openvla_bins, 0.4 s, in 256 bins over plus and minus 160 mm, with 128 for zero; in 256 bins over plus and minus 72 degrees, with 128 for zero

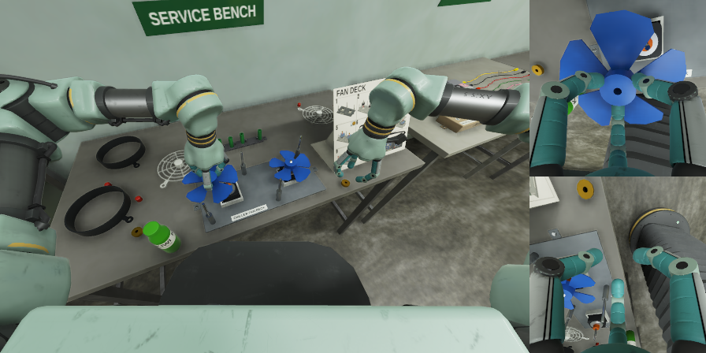R 259 -14 533, 0 62 79, -35 74 -58, 43, tips 0 -29 146, 26 15 146, -26 15 146. L -161 1 511, -16 56 81, 76 -46 46, 36, tips 0 26 146, 23 -13 146, -23 -13 146. Base. Head 0 52. Camera 586, 0 -62 -79

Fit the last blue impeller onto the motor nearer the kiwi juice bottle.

128 128 128 128 128 128 77 128 128 128 128 128 128 128 128 128 128 128 128 128 128 128 38 128 128 128 128 128 128 128 128 128 125 119 140 128 128
